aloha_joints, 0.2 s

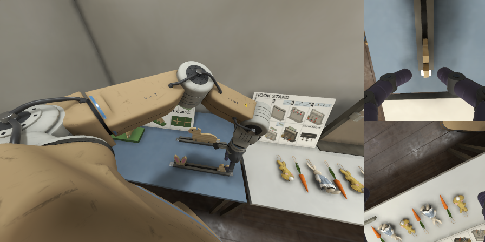R joints -30 146 28 97 -64 43 47, 391 -391 369, 0 0 -100, 0 100 0, 126, tips 0 -74 146, 0 74 147. L joints 92 -7 -116 68 -66 11 18, 407 53 113, 0 1 -100, 86 51 0, 30, tips 0 24 146, 0 -23 147. Torso joints 546. Base. Head 40 46. Camera 81 50 657, 53 45 -72, 64 -76 0
[1.608, -0.131, -2.029, 1.185, -1.150, 0.189, 0.311, 0.24, 0.000, 0.024, 0.146, 0.000, -0.023, 0.147, -0.521, 2.554, 0.481, 1.695, -1.122, 0.749, 0.813, 1.00, 0.000, -0.074, 0.146, 0.000, 0.074, 0.147, 0.546, 0.000, 0.000, 0.000, 0.701, 0.800]

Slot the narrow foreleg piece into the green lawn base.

[1.577, -0.141, -2.048, 1.154, -1.131, 0.179, 0.296, 0.24, 0.000, 0.024, 0.146, 0.000, -0.023, 0.147, -0.522, 2.554, 0.481, 1.694, -1.122, 0.750, 0.813, 1.00, 0.000, -0.074, 0.146, 0.000, 0.074, 0.147, 0.546, 0.000, 0.000, 0.000, 0.698, 0.801]
